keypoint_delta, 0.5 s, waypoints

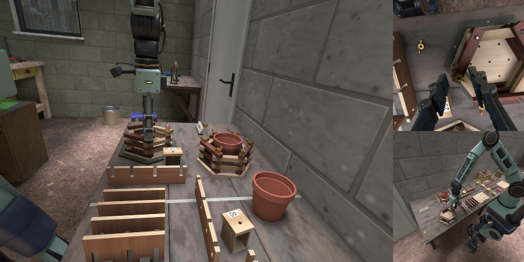R -128 234 540, 0 100 0, -30 0 96, 38. Base. Camera 334, 3 38 92, 100 -8 0

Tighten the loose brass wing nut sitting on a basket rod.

R500500499508501546493501456 B500500500
